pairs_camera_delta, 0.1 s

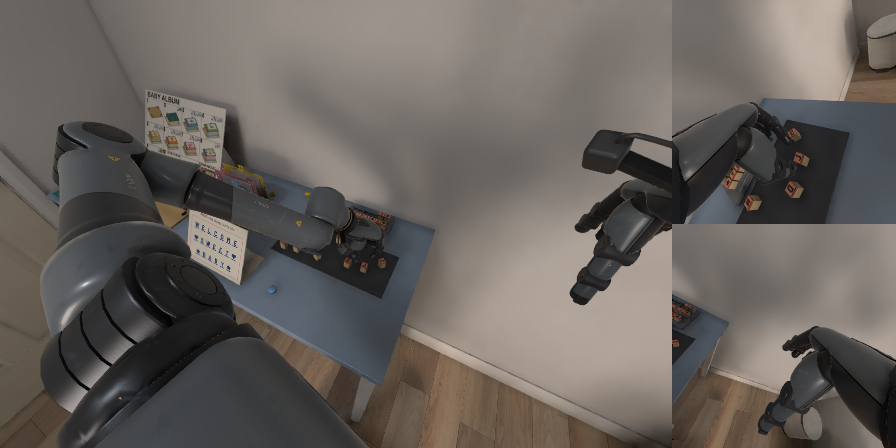R 294 38 298, 0 70 72, 65 -54 53, 96, tips 17 -13 122, 29 106 123, 6 107 125, -18 107 121. L 77 83 688, -1 71 71, -91 29 -30, 12, tips 16 -27 124, 25 -66 125, 6 -43 74, -13 -40 67. Camera 622, 0 -70 -72

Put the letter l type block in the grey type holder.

R: position x=+0 y=+0 z=+0 | L: position x=+0 y=-1 z=+0 rotation rx=+0.4 ry=-13.5 rz=-14.3 grip=-1 thumb thumb_x=+0 thumb_y=+0 thumb_z=+0 index index_x=+0 index_y=+0 index_z=+0 middle middle_x=+0 middle_y=+0 middle_z=+0 ring ring_x=+0 ring_y=+0 ring_z=+0
